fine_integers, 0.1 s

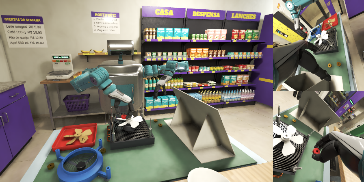R 647 -47 984, 0 0 -100, 25 97 0, 20, tips 15 27 124, 24 61 126, 6 63 125. L 418 235 995, 0 0 -100, -57 82 0, 96, tips 15 12 123, 24 -106 124, 6 -106 126. Base. Camera 1263 -117 1291, -94 20 -28, 21 98 -1
64749,-4667,98418,3897,31147,-45,1984,1506,2731,12414,2354,6142,12551,604,6288,12466,41836,23500,99465,-9284,29977,-49,9600,1507,1202,12301,2406,-10576,12396,619,-10637,12560,0,0,0

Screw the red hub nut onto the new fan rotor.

60123,-2831,98477,2329,31380,-55,489,1707,4673,11816,2166,5057,12170,558,5461,12101,41818,23494,99493,-9284,29970,-44,9600,1496,1219,12342,2413,-10617,12488,626,-10660,12556,11,-13,0
